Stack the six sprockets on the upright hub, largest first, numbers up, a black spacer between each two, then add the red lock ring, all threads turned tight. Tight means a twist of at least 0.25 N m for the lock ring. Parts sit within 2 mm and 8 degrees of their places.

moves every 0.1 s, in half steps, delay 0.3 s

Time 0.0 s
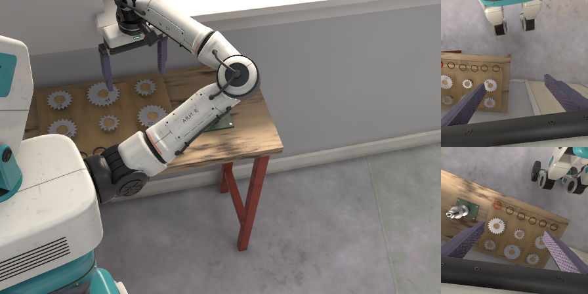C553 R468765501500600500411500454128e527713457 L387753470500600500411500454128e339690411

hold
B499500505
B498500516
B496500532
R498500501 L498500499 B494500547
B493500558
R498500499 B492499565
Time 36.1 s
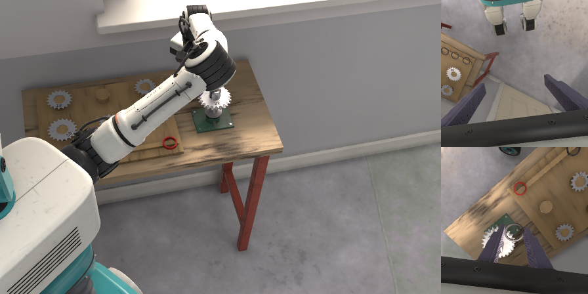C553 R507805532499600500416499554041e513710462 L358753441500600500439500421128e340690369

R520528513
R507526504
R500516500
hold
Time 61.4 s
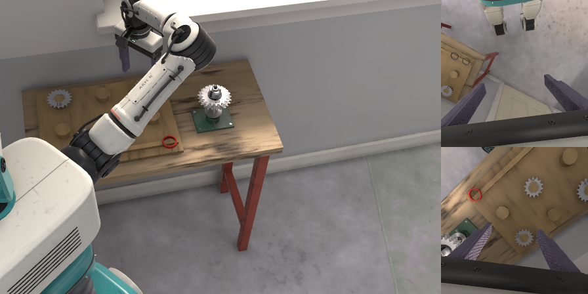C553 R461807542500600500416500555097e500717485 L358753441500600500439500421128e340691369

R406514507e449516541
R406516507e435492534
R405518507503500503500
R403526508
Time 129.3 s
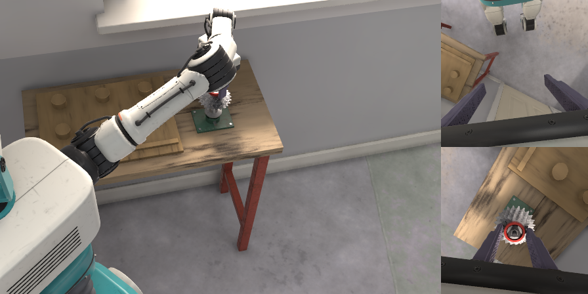C553 R522814540500600500427500568051e514719470 L358753441500600500439500421128e340691369

R500500500500516500460
R500500500500570500490
R500500500500600500490
R500500500498608501490
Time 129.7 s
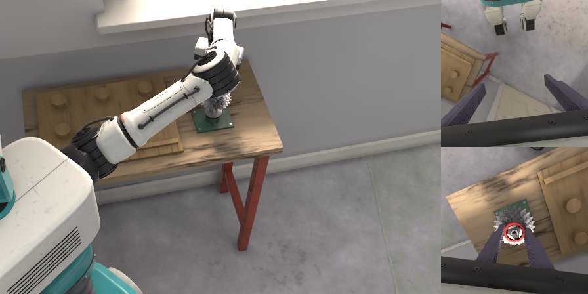C553 R522814540499600500404499528043e516723468 L358753441500600500439500421128e340690369

R500500500498608501500
R502500499500608500500
R502500499499608498500
R502500499499610498500
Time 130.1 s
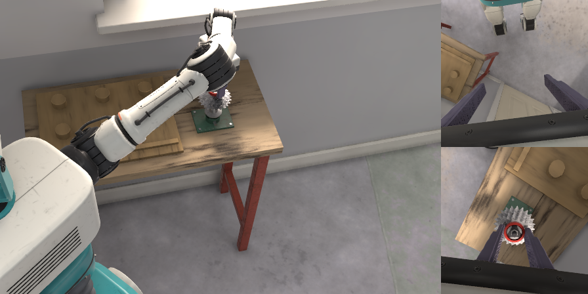C553 R521814540499600500457500590043e513718471 L358753441500600500439500421128e340690369

R502500499500610500500
R502500499500608500500
R501500498498608501500
R501500498498608501500e468480521
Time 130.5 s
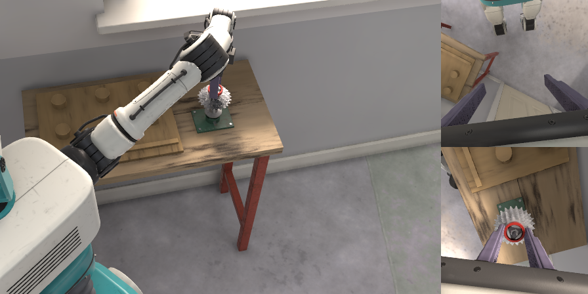C553 R521814540500600500529500596043e509715473 L358753441500600500439500421128e340690369

R501500498498608501500
R499500498498608501500
R499500498498610501500
R499500498498610501500
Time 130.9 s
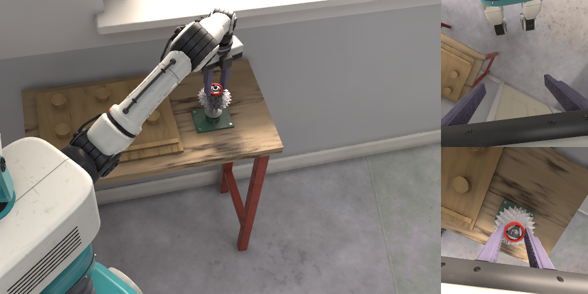C553 R522814540500600501590500544043e504710476 L358753441500600500439500421128e340690369

R499500498498608501500
R499500498498608501500
R499500498500608500500
R499500498500608500500
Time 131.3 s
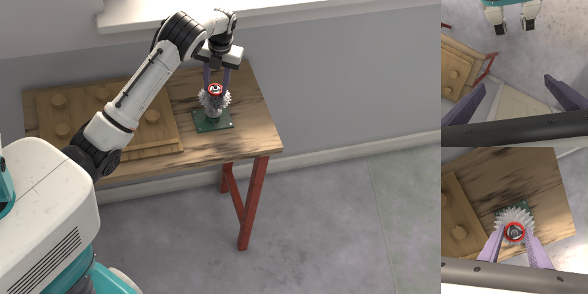C553 R522814540500600500593500462043e497707480 L358753441500600500439500421128e340690369

R499500498500608500500
R499500498501608502500
R499500498501608502500
R499500498500608500500
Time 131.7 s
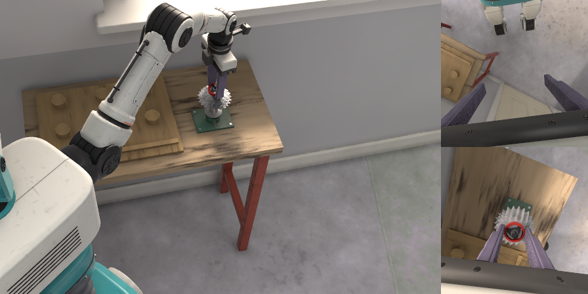C553 R522814540500600500535500406043e490706485 L358753441500600500439500421128e340690369

R499500498498608501500
R500500500498608501500
R500500500498608501500
R500500500498608501500
